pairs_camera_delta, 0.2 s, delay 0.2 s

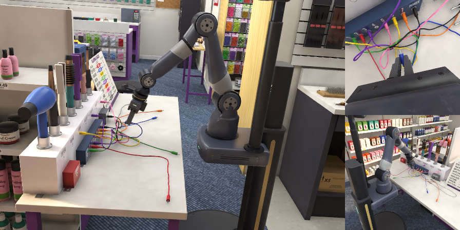R -201 29 1470, -40 85 35, 10 -34 93, 11. Base. Camera 661, 7 -94 -35

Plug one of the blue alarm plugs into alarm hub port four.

position x=-47 y=+23 z=-51 rotation rx=-0.1 ry=-5.6 rz=-2.1 grip=-11 | base forward=+0 left=+0 turn_left=+0.0
